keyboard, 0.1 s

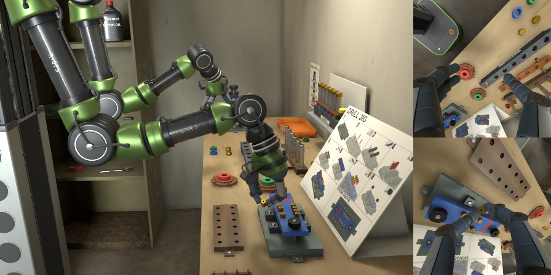R 127 417 849, -3 94 34, -67 -27 69, 14, tips 0 -12 146, 12 12 147, -12 28 146. L 28 330 1336, 0 100 0, 75 0 66, 78, tips 0 48 146, 12 -47 147, -12 -47 147. Base. Camera 531, -1 29 96, 100 4 0

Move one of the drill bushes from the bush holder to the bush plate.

R> d9 f1 w3 k4 q6 x14
